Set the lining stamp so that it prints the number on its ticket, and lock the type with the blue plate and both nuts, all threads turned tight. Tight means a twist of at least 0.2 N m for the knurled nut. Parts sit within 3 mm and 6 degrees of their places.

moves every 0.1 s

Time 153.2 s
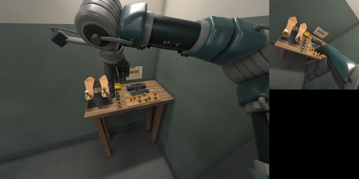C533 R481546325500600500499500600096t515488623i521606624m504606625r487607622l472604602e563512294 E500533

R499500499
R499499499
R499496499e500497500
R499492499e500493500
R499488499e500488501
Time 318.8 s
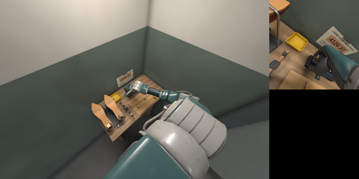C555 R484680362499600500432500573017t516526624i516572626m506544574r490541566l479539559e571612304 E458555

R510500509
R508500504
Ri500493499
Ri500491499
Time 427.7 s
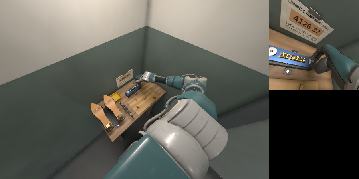C555 R508679389500600501455499590007t515537623i522560624m505557623r490543556l478542551e574592318 E458555

R498504497500503500500
R497504497500504500500t503521491i499490497m500493496
R497504497499504500500
R497504497499505500500
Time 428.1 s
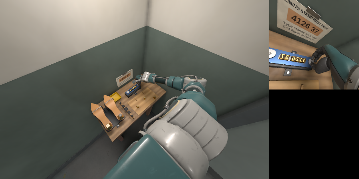C555 R508678389500600501461499592006t514537623i523560624m505557623r490543556l478542551e574594317 E458555

R498504497499507500500
R498504497500508500500
R498504497500508500500
R498504497500508500500
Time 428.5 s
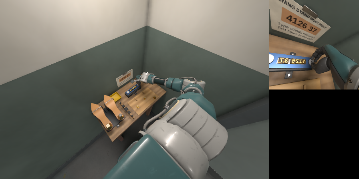C555 R508678389500600501471499596006t512537623i523559624m505558623r490543556l478542551e574596316 E458555

R499504497499508500500
R499504498499509500500
R499504498499509500500
R499504497499509500500
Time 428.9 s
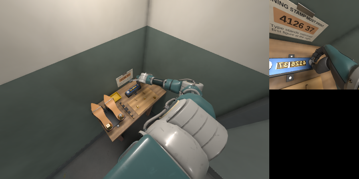C555 R508678389500600501483499599006t510537622i523558624m505559623r490543556l478542551e572599315 E458555

R499504497499508499500
R500504497500508499500
R500504497500509500500
R500504497499509500500e494505500
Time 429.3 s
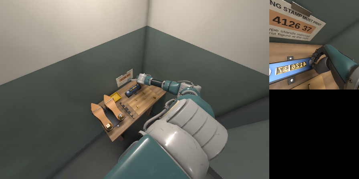C555 R508678389500600502495498600005t509538622i523557623m505559623r490543556l478542551e571602314 E458555

R500504497499509500500
R500504497499509499500
R501504497499509499500
R501504497499507500500
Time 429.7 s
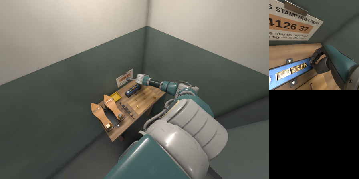C555 R508679389500600502506499600005t507538622i523557623m505559624r490543556l478542551e569603314 E458555

R501504497499505500500
hold
R501503497499503499500
R501503497499504499500
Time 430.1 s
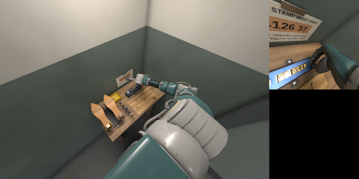C555 R508679389500600501511499599005t507539622i523557623m505559624r490543556l478542551e568604314 E458555

hold
hold
R501503497499501500500
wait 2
R501503497499501499500
hold
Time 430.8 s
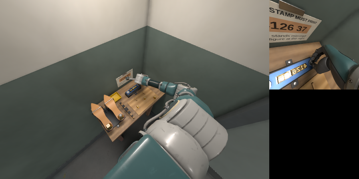C555 R508679389500600501513499599005t507539622i523557623m505559624r490543556l478542551e567605313 E458555

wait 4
R500499499500500500500
hold
hold
hold
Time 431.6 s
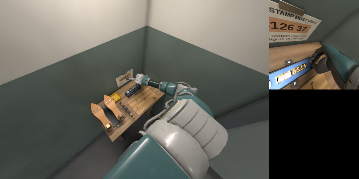C555 R508679389500600502512499599005t507538622i523557623m505559624r490543556l478542551e568605313 E458555

Rt510518493i499495498m500492497
Rt509507498i499501500m501499499r500499502l500499501
Rt508491502i500510502m501508501r500498506l501498506
Rt508484503i501514502m501513502r500498509
Rt506483502i501514502
Rt504485502i500507501r500499504l500500502
